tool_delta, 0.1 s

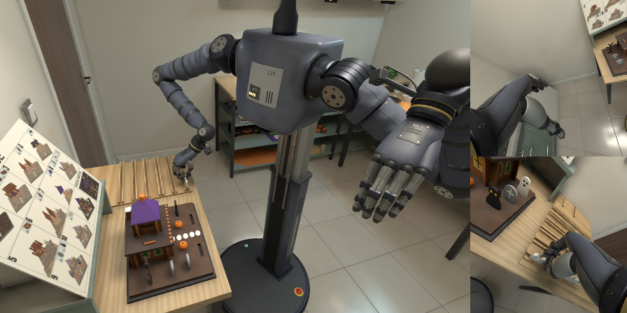R -196 684 900, 0 100 0, -95 0 -32, 1, tips 15 37 124, 24 53 126, 6 54 125, -10 40 61, -21 40 55. L 258 293 357, 0 100 0, 74 0 68, 96, tips 15 12 123, 21 -106 124, 4 -106 125, -13 -107 122, -28 -104 102. Base. Camera 731, 2 54 84, 100 -3 0

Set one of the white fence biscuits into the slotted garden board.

R501500486500500500499t502512496i498493497m500495498r500501498l500500499 L500500500 B500500500
